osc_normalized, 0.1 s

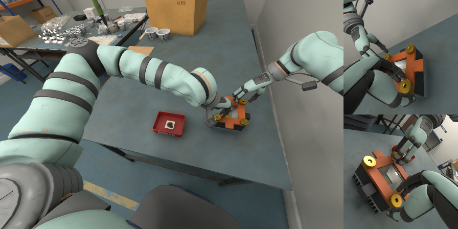R 585 -91 90, 0 0 -100, -36 93 0, 36, tips 12 16 104, 18 65 105, 3 64 105. L 480 -6 90, -1 0 -100, -70 71 1, 36, tips 13 -15 104, 18 -64 105, 3 -64 105. Base. Camera 215 32 465, 49 29 -82, 36 -92 -11

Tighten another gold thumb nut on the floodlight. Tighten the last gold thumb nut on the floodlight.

[0.000, 0.002, -0.011, 0.003, 0.003, 0.140, 0.50, 0.000, 0.033, 0.000, 0.000, -0.036, 0.000, -0.003, -0.035, 0.000, 0.001, 0.000, -0.013, -0.006, -0.001, 0.144, 0.51, -0.001, -0.033, 0.000, 0.000, 0.032, 0.000, 0.000, 0.035, 0.000, 0.000, 0.000, 0.000]
